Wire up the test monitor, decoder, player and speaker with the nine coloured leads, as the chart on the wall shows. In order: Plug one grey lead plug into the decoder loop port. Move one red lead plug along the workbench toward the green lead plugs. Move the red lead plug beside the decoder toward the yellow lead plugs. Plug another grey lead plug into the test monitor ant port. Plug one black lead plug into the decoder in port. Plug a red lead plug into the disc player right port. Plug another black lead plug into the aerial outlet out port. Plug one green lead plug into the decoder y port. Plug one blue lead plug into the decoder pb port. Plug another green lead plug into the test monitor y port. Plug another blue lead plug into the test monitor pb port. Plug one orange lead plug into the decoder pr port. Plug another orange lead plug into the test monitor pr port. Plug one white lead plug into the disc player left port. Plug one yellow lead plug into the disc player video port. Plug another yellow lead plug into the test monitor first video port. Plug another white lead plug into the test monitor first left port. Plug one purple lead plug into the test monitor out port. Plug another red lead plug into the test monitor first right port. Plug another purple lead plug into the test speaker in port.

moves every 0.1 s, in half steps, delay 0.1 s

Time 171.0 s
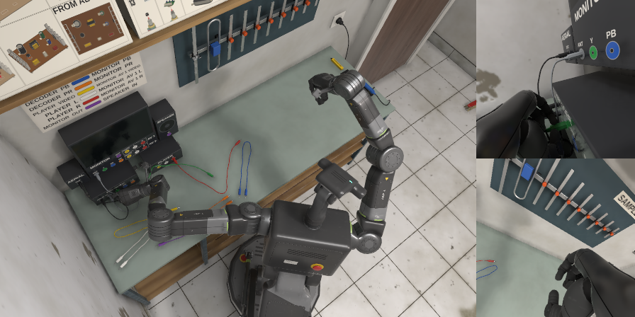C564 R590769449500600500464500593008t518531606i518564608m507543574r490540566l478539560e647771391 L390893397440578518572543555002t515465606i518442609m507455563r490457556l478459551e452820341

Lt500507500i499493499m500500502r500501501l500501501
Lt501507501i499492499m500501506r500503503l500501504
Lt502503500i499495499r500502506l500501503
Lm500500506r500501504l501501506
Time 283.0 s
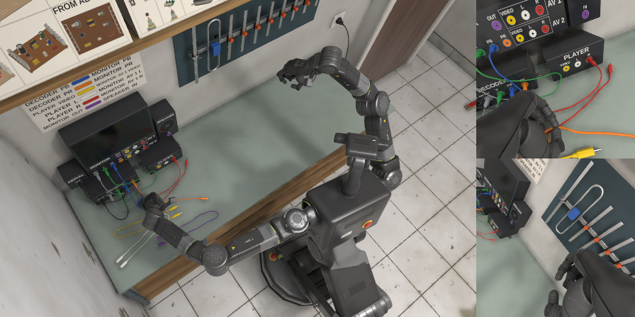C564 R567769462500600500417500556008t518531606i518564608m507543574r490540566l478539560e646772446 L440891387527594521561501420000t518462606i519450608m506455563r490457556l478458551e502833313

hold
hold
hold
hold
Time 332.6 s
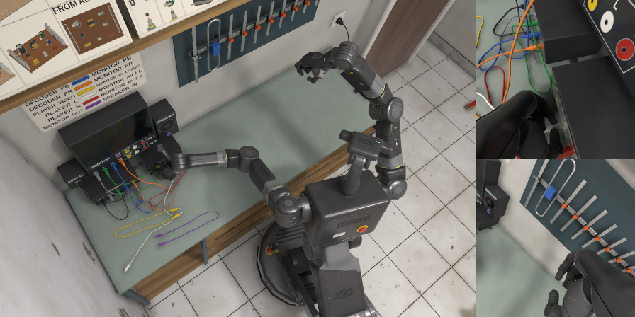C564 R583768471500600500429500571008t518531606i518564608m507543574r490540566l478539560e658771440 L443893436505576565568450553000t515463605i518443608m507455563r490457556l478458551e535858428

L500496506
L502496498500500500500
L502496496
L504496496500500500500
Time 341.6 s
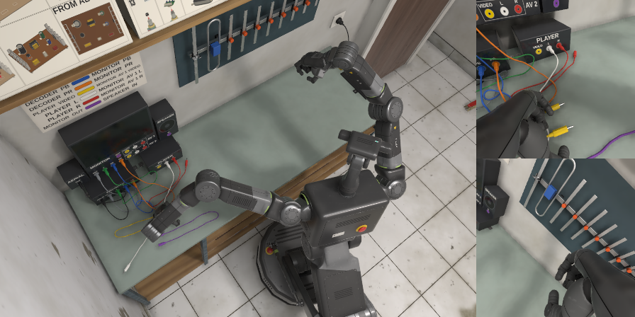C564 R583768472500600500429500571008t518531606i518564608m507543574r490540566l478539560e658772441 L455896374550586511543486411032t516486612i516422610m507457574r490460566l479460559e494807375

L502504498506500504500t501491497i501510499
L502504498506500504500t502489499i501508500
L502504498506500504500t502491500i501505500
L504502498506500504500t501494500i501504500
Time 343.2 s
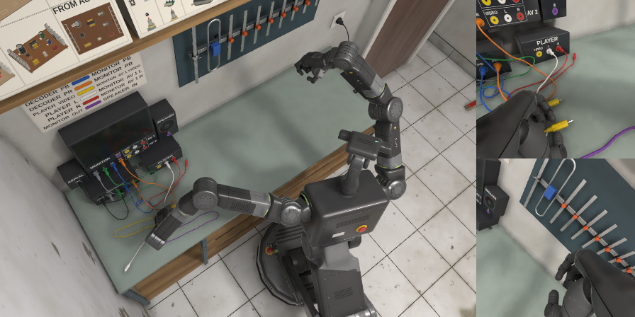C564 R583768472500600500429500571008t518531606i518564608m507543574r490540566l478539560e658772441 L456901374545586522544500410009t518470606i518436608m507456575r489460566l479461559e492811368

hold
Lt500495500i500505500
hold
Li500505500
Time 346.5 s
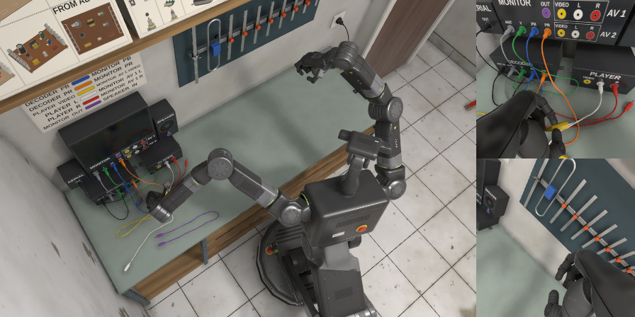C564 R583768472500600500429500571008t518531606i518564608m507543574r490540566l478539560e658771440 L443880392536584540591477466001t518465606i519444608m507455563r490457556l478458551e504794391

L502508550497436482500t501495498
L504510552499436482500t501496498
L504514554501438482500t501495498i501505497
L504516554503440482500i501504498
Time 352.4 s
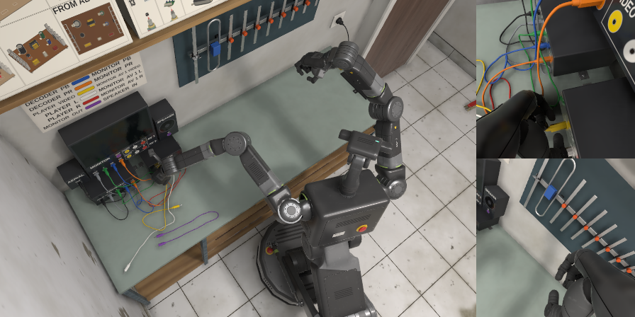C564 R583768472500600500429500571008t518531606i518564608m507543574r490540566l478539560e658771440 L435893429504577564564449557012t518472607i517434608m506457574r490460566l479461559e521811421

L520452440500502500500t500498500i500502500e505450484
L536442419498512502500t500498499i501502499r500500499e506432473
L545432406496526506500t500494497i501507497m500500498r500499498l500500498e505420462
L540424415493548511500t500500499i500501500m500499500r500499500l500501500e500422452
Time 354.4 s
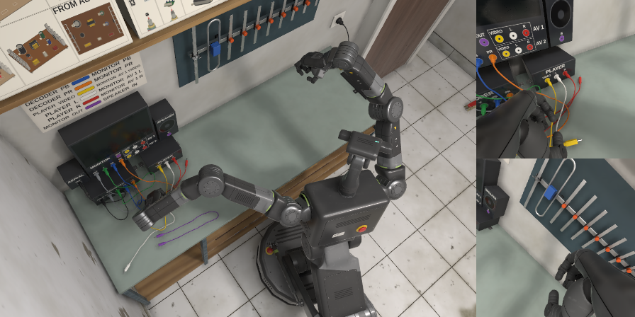C564 R583768471500600500429500571008t518531606i518564608m507543574r490540566l478539560e658771441 L448879384547587516538496408008t518470606i518437608m506456574r490460566l478461559e495802375

L504558494504510502500e482548473
L502530498e491524481
Le495512492
L502498500500500500500
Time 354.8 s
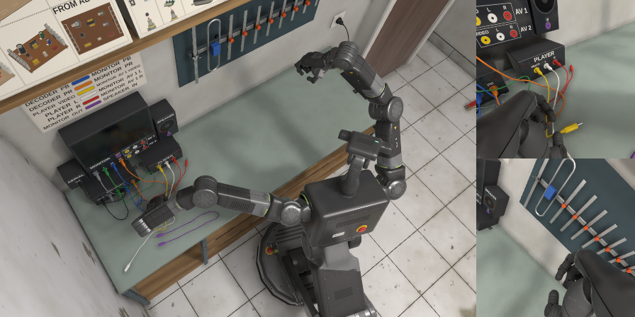C564 R583768472500600500429500571008t518531606i518564608m507543574r490540566l478539560e658771441 L449893382548587514528500404008t518470606i518437608m506456574r490460566l478461559e491812370

hold
hold
L518510505500498500500
L531524510500496500500
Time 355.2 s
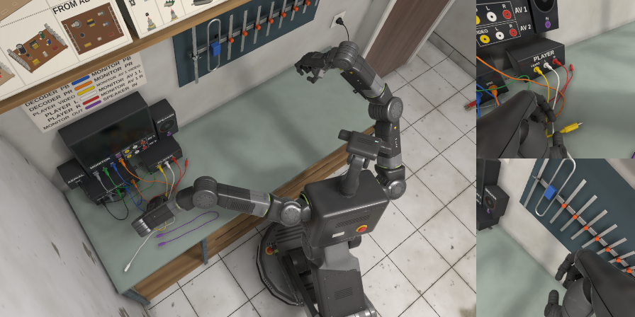C564 R583768472500600500429500571008t518531606i518564608m507543574r490540566l478539560e658771440 L448893382548586514528500404008t518470606i518437608m506456574r490460566l478461559e491812370

L533530514
L525530510500496502500
L514526505
L508522501
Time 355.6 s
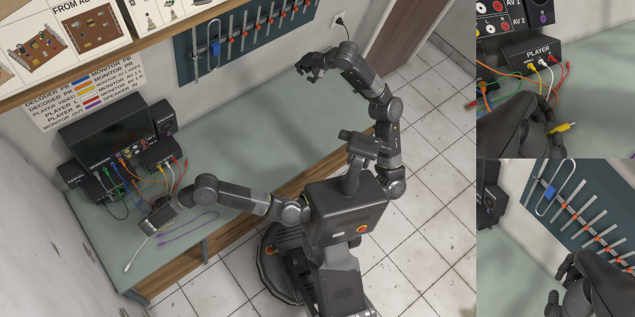C564 R583768472500600500429500571008t518531606i518564608m507543574r490540566l478539560e658771441 L453898385548587515530500405008t518470606i518437608m506456574r490460566l478461559e492812373

L504512500
hold
hold
Lt500497500i500503500
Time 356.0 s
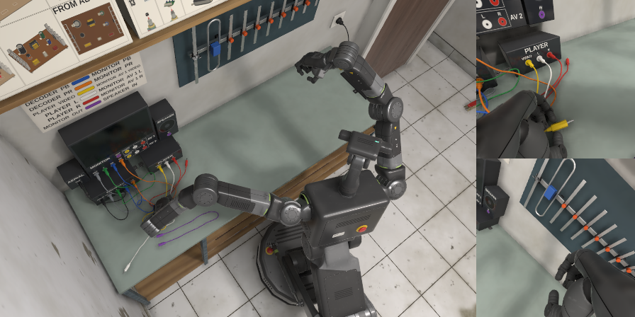C564 R583768471500600500429500571008t518531606i518564608m507543574r490540566l478539560e658771440 L454901385547587516531501405008t518470606i518437608m506456574r490460566l478461559e492813373

Lt500495500i500505500
Li500505500
Li501505500
hold
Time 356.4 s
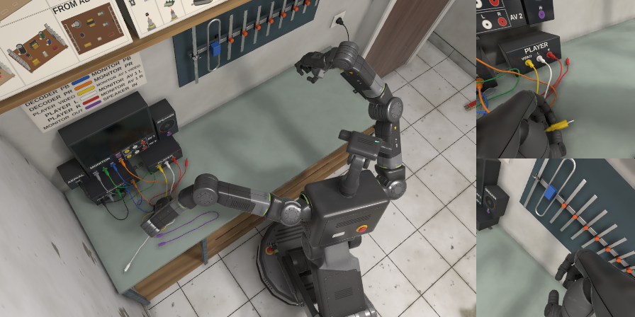C564 R583768472500600500429500571008t518531606i518564608m507543574r490540566l478539560e658772440 L454901385547587516531501405002t518466606i518441608m506456574r490460566l478461559e492813373

Lt500501499i500503498
Lt501496497i501507496m500500498r500500498l501500498
Lt501492495i502510494m500500497r500500497
L504500498t501491496m500500497l501499497
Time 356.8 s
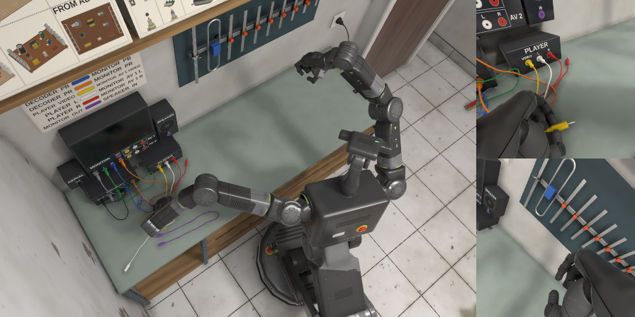C564 R583768472500600500429500571008t518531606i518564608m507543574r490540566l478539560e658772440 L454901385546587516531501405001t518466606i519443608m506456574r490460565l478461559e492813373

L510488499m500500497r500500497
L518476501t501491496m500500497r500500497l501500498
L531468506m500500497r500500497l500500498
L543466513i501509496m500500497r500500497l500500498e518456521
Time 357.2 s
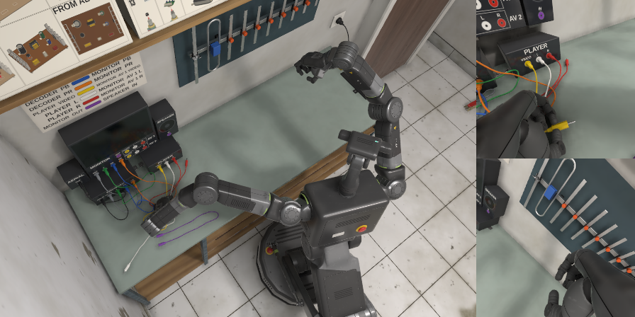C564 R583768472500600500429500571008t518531606i518564608m507543574r490540566l478539560e658772440 L455900385547587515531500405000t518465606i520444607m506456569r490460562l479460556e492811374

L553470516
L557472516i500509495m500500497r500499497l500499498
L555476514
L547478515t501490495m500500497r500499498l500499498
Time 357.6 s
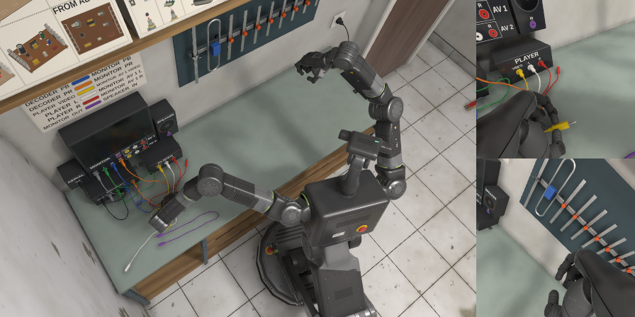C564 R583768472500600500429500571008t518531606i518564608m507543574r490540566l478539560e658771441 L464894388547587515531500405000t518465606i521445608m506456566r490459559l478460553e497802379

L531486508
L514492503
Lm500499499r500499499l500499499
hold
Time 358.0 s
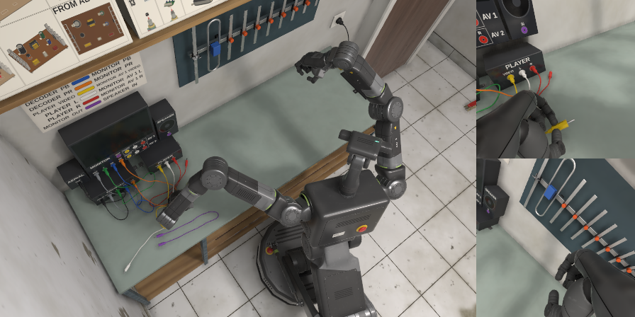C564 R583768472500600500429500571008t518531606i518564608m507543574r490540566l478539560e658771441 L471892390547587515531500405000t518465606i519445608m506456563r490459557l478459552e500797383

hold
hold
L498476504500496500500
L491452511500490500500
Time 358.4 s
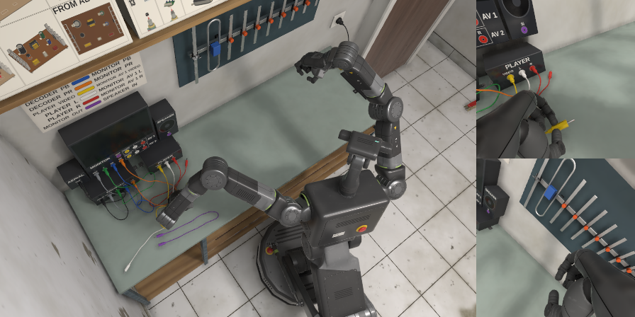C564 R583768472500600500429500571008t518531606i518564608m507543574r490540566l478539560e658771440 L470892390547587515531500405000t518465606i519445608m506455563r490458556l478458551e500797383

L474428528500476500500
L457418543500462500500e533454518
L438418559500446500500
L428424561500438500500
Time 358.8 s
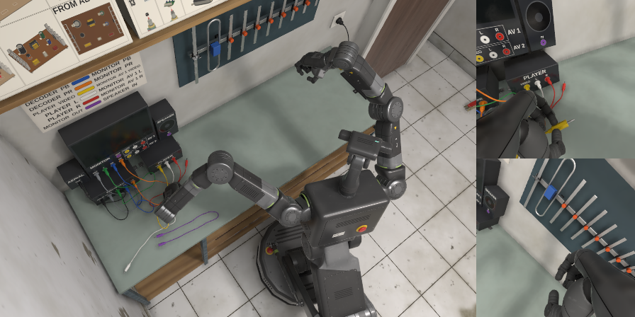C564 R583768472500600500429500571008t518531606i518564608m507543574r490540566l478539560e658771441 L464879397544587524548500412000t518465606i519445608m506455563r490458556l478458551e504790386

L422434558500432500500
L422440552500432500500e537478537
L421446544500430502500e537484539
L423448538500430502500e535490544
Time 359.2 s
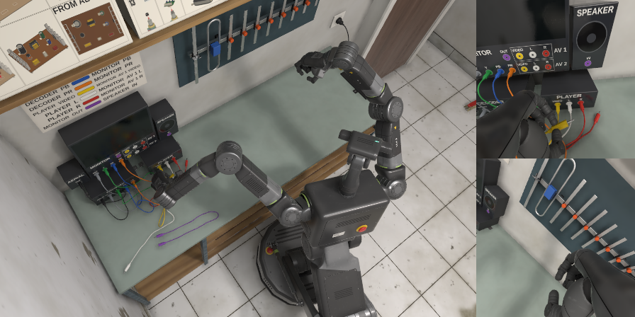C564 R583768472500600500429500571008t518531606i518564608m507543574r490540566l478539560e658771441 L448866409530587540581499442000t518465606i519445608m506455563r490458556l478458551e512784392

L424452530500428502500e536500551
L426454526500428502500e534508554
L431460519498430502500e530518556
L435462515498430502500e526526556
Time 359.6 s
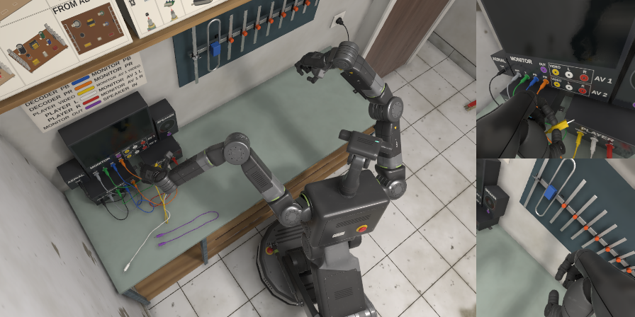C564 R583768472500600500429500571008t518531606i518564608m507543574r490540566l478539560e658771441 L432857415508587549599499485000t518465606i519445608m506455563r490458556l478458551e519783401

L439466511500430500500
L444472508500434502500
L455480509500444502500
L465486511498454502500
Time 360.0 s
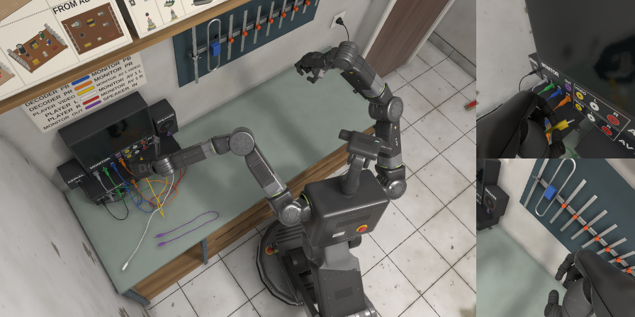C564 R583768472500600500429500571008t518531606i518564608m507543574r490540566l478539560e658771440 L419852417486587548596499529000t518465606i519445608m506455563r490458556l478458551e524789412

L469496512500460500500
L469504516500464500500t500491495r499499499
L471516520500472500500
L476522522500482502500
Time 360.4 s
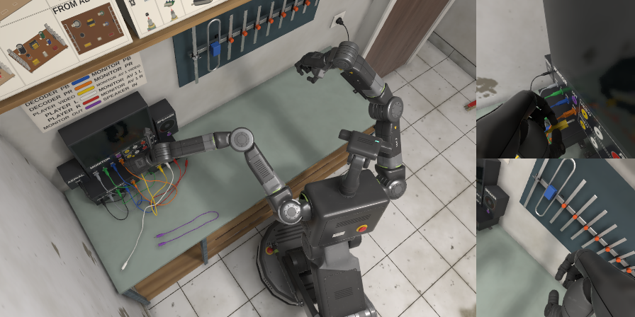C564 R583768472500600500429500571008t518531606i518564608m507543574r490540566l478539560e658771440 L412852420474587542585500553000t518465606i519445608m506455563r490457556l478458551e524802420

L487516515
hold
hold
hold
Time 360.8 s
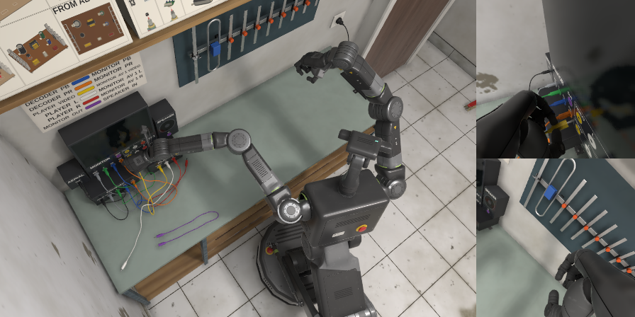C564 R583768472500600500429500571008t518531606i518564608m507543574r490540566l478539560e658771440 L409855423471587541582500557000t517465606i519444608m506455563r489457556l478458551e523809422

hold
hold
hold
hold
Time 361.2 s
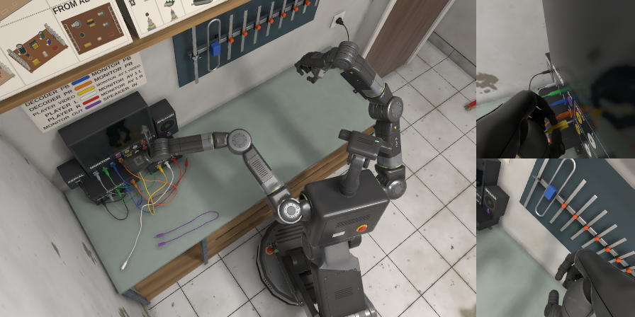C564 R583768472500600500429500571008t518531606i518564608m507543574r490540566l478539560e658771440 L409855423471587541582500557000t517465606i519444608m506455563r489457556l478458551e523809422

L498500502500496500500
L496502504500494500500
L494504506500494500500
L494502504502494500500
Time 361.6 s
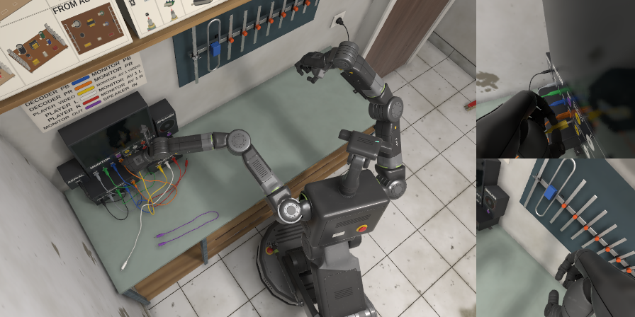C564 R583768472500600500429500571008t518531606i518564608m507543574r490540566l478539560e658771440 L409856423471587540581500559000t517465606i519444608m506455563r489457556l478458551e522811422

L496500506
L496496504
L496494506
L498494504
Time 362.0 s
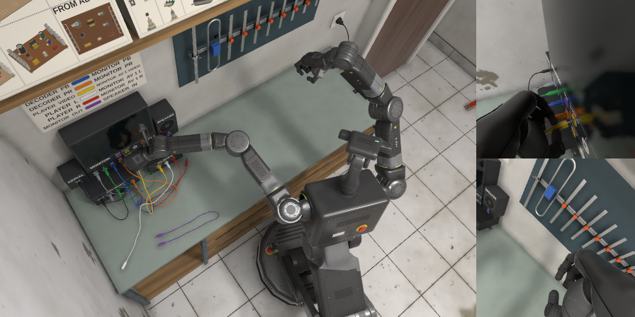C564 R583768472500600500429500571008t518531606i518564608m507543574r490540566l478539560e658771440 L407856425470587540579499561000t517465606i519444608m506455563r489457556l478458551e521813422

L500494504
L502490502
L502488502e498494496
L502486500
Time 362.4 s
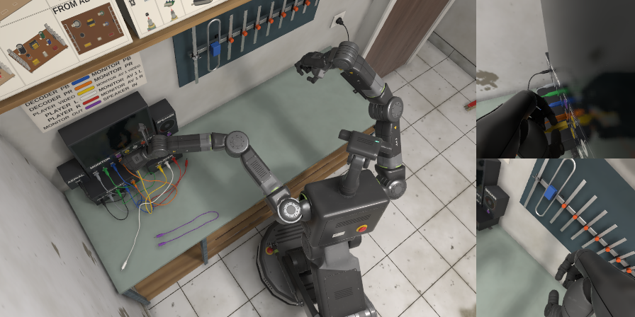C564 R583768471500600500429500571008t518531606i518564608m507543574r490540566l478539560e658771440 L407855425470587540579500561000t516465606i519444608m506455563r489457556l478458551e521814422

hold
hold
hold
hold
L500494504t501489495i502512493r500500501
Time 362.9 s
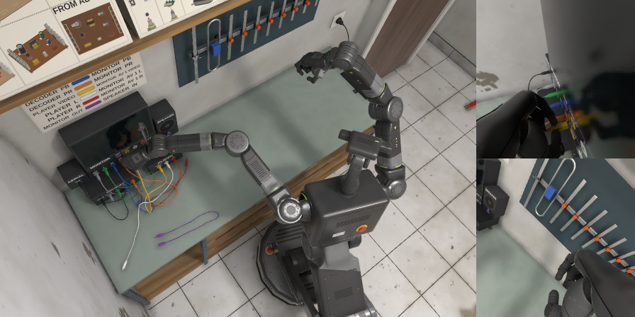C564 R583768472500600500429500571008t518531606i518564608m507543574r490540566l478539560e658771440 L407854425470587540579499561000t516465606i519444608m506455563r489457556l478458551e521812421

L499494508t503482490i504517488m500500501l501501501
L497496516t503480488i503520485
L498496522t504479487i503521484
L496496526r500500499l500500499
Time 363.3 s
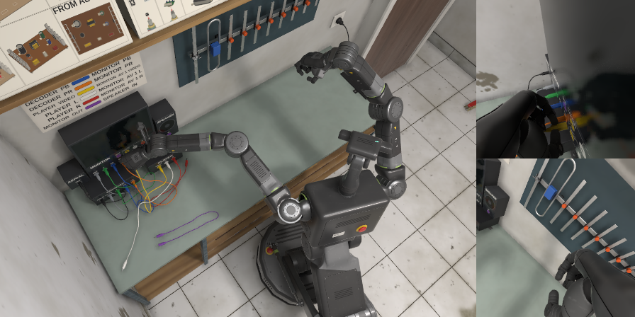C564 R583768471500600500429500571008t518531606i518564608m507543574r490540566l478539560e658771440 L406854426470587540579500561000t515465606i519444608m506455563r490457557l478458551e520813421

L496494526m500500499
L496496528
L498496528
L500496522
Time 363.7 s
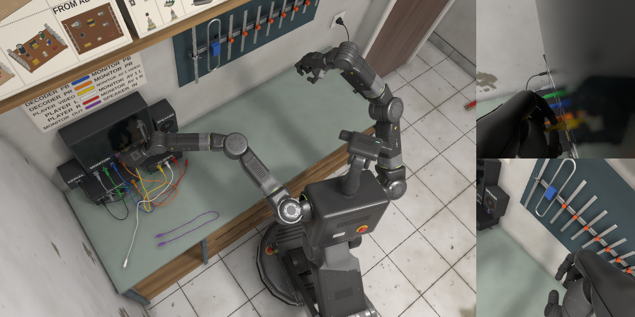C564 R583768471500600500429500571008t518531606i518564608m507543574r490540566l478539560e658771440 L405854428470587540579499562000t514464605i518444609m506455563r490457556l478458551e519815420

hold
hold
hold
hold
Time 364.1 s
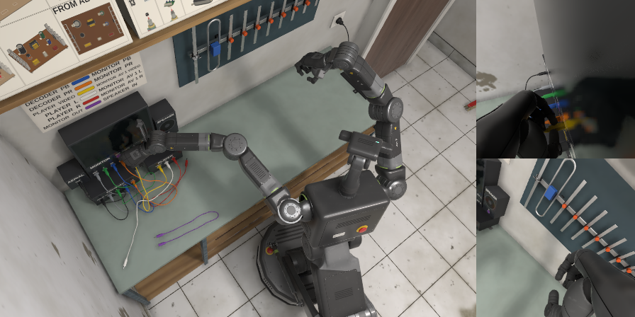C564 R583768471500600500429500571008t518531606i518564608m507543574r490540566l478539560e658771440 L405854428470587539578499562000t513464605i518443609m506455562r490457556l478458551e519815420

hold
L501496510500502500500
L502496500500500500500
L502498498
L504498500t505484491i504517489
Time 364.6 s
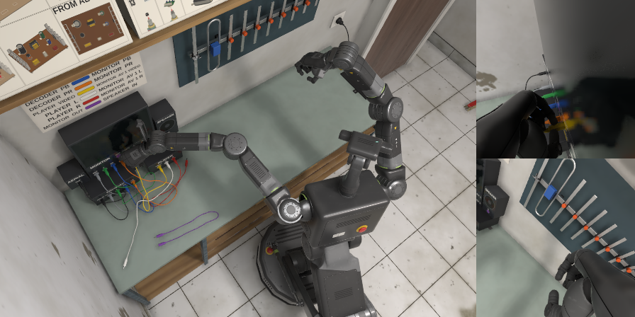C564 R583768472500600500429500571008t518531606i518564608m507543574r490540566l478539560e658771440 L405854428470587539578499562000t514464605i519444609m506455562r490457556l478458551e519815421

Lt502494498i501506497
Lt500501500i500499500
Lt500502500
L502498502t500502500i500498500
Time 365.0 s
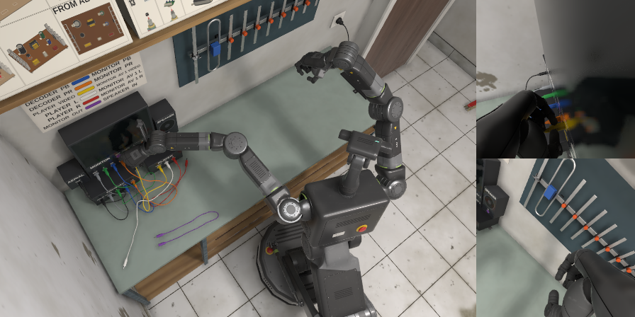C564 R583768472500600500429500571008t518531606i518564608m507543574r490540566l478539560e658771440 L405854428469587539578500562001t514465605i518443609m506455562r490457556l478458551e519815421

L502498500t500503501i500498500
Lt500506501i499493499m500500502r500501502l500501501
Lt502506501i499491499m500501506r500503503
Lt503503500i499494499m500502507r500502506l500501504
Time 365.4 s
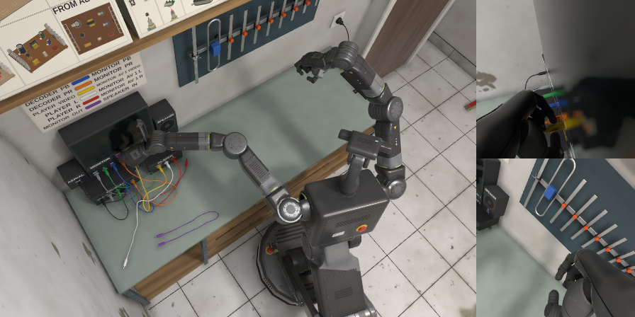C564 R583768472500600500429500571008t518531606i518564608m507543574r490540566l478539560e658771440 L405854429470587539579499562008t514470606i518437609m506455564r490458557l478459551e519815421

Li500498500m500501507l501501503
Lt502500500i500501500m500500506l501501506
Lr500500502
Lr500500502l501500504
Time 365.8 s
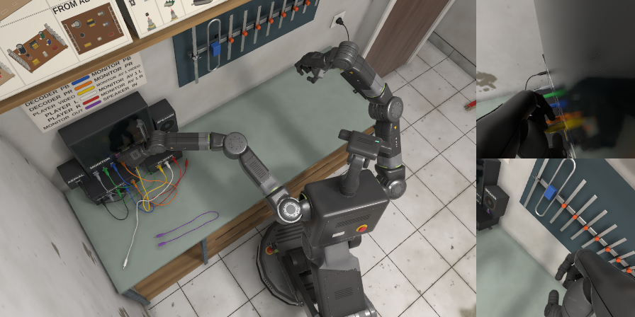C564 R583768472500600500429500571008t518531606i518564608m507543574r490540566l478539560e658771440 L405854428470587539578499562011t517472606i517434608m506457573r490460562l478461556e519815421

Lr500500502
Lm500500501r500500502
Lr500500502
L504488496
L508472493
L513458483e508472497
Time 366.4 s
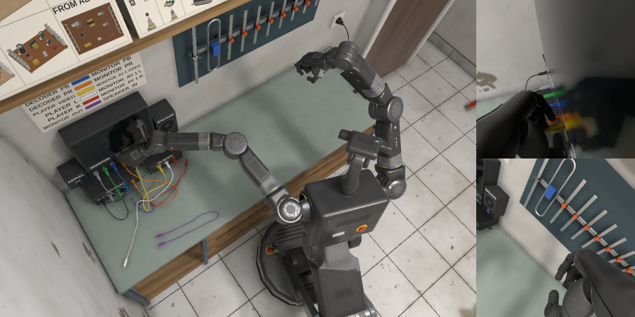C564 R583768472500600500429500571008t518531606i518564608m507543574r490540566l478539560e658771440 L405854428470587539578499562011t517472606i517434608m506457574r490460565l479460559e519815421

L524454470e516460501
L536454447500498500500e531452506
L551458424500494500500e535450509
L555466402500484500500t500499499i500502499e541458511
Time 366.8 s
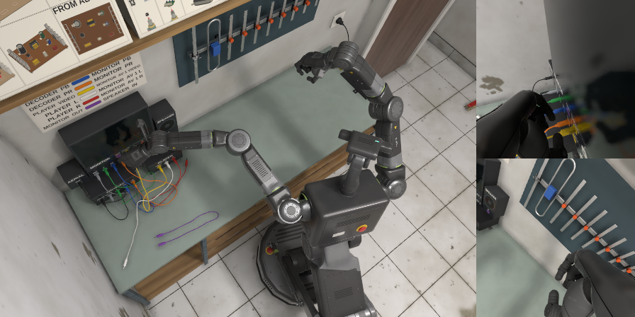C564 R583768471500600500429500571008t518531606i518564608m507543574r490540566l478539560e658771440 L409846423469587539578499562011t517472606i517434608m506457574r490460566l479460559e523807421

L554478386500470500500t501495498i501505498m500500498r500500499l500500499e531476512
L549490374500458500500t500499499i500502499m500499500r500500501l500501500e519498513
L545504370500450498500t501495499i501505498m500500498r500500499l500500499e511520515
L545508370498444498500t500501501i500500501m500500501r500500501l500500501e499534514
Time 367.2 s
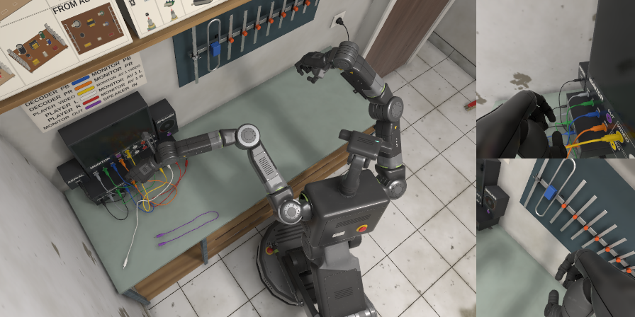C564 R583768471500600500429500571008t518531606i518564608m507543574r490540566l478539560e658771440 L418842402463587534566499575007t518469605i518437607m506457573r490460565l479461559e530801423

L545510370498442500500t500498500i500503500m500500499r500500499l500500499e491540511
L549510372498442500500t499502501i499498501m500500502r500500501l500500501e484544507
L551510372500442500500e478544502
L555510376500442500500t500502501m500500501e474546498
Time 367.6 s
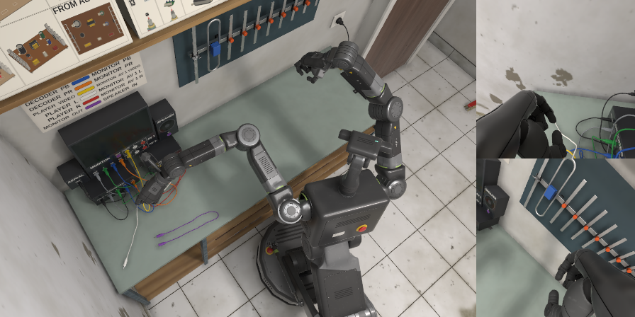C564 R583768472500600500429500571008t518531606i518564608m507543574r490540566l478539560e658771440 L427844376454587518534499594005t518468605i518439607m506457573r490460565l478461559e529807425

L557510377498442500500e469544492
L559510379498442500500e465542487
L563510381500442500500e458540479
L566510385500444500500e456540475
